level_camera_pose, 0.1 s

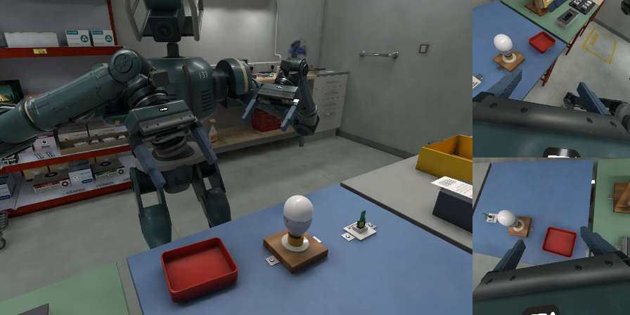R -89 209 444, 50 76 -43, -64 -1 -76, 110. L 75 206 727, -48 59 -65, -82 -3 58, 110. Base. Camera 431, 0 39 92, 100 0 0
R478552361550576457436499424110 L519551432452559435418497558110 B500500500

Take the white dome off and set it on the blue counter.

L521554423461561432412497548103
